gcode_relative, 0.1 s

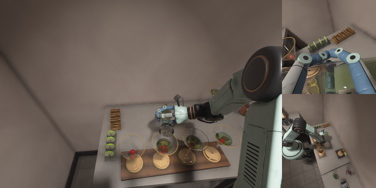R 467 86 231, 28 89 -37, 59 -46 -66, 5, tips 0 -3 144, 7 3 145, -18 10 141. Base. Camera 54 204 751, 75 -6 -66, -8 -100 0

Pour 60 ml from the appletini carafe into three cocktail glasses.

G91 G1 X0.0 Y0.1 Z-1.1 A0.5 B1.5 C0.0 S16.0
